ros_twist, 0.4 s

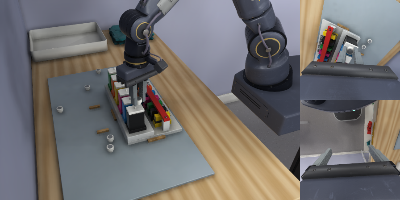R 308 25 381, 0 0 -100, 0 100 0, 110. L 56 622 165, 0 0 -100, -35 94 0, 20. Base. Camera -573 817 644, 76 -28 -59, -35 -94 0

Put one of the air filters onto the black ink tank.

right_twist: {linear: {x: 0.001, y: 0.001, z: 0.000}, angular: {x: 0.00, y: 0.00, z: 0.00}}
right_gripper: {position: 0.110}
left_twist: {linear: {x: 0.024, y: 0.012, z: -0.029}, angular: {x: 0.00, y: 0.00, z: 0.00}}
left_gripper: {position: 0.010}
cmd_vel: {linear: {x: 0.000, y: 0.000}, angular: {z: 0.000}}
